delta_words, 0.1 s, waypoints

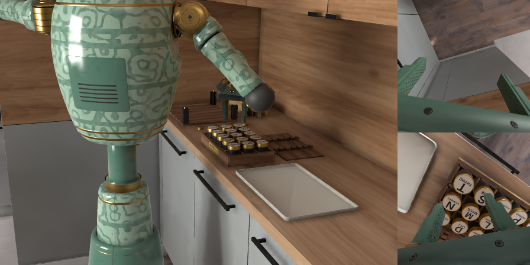R 137 498 1762, 2 100 0, -90 2 44, 62. L -530 311 2082, 0 100 0, -98 0 20, 110. Base. Camera 674, 0 30 95, 100 -1 0

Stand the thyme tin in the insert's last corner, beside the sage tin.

R up 6 tipaway 0 L near 1 B500500500
